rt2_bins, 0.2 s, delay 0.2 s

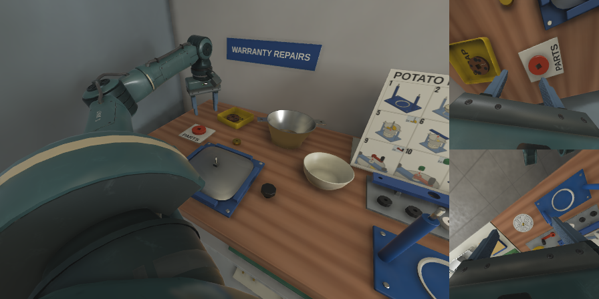R 432 -258 1054, 0 0 -100, 0 100 0, 110. L 388 632 891, 6 5 -100, -97 23 -5, 66. Base. Head 55 38. Camera 79 71 1189, 46 65 -61, 82 -58 0

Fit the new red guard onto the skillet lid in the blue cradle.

0 128 128 128 128 128 128 0 125 128 116 127 128 133 103 128 128 128 128 128
